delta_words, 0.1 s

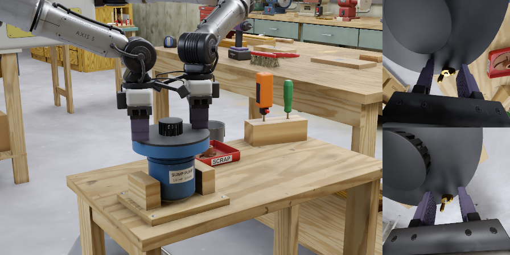R -119 338 1164, -1 100 0, 11 0 -99, 42. L 13 337 1248, 0 100 -1, -9 1 100, 42. Base. Camera 526, 0 27 96, 100 2 0

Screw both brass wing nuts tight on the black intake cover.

R ccw 27 L ccw 27
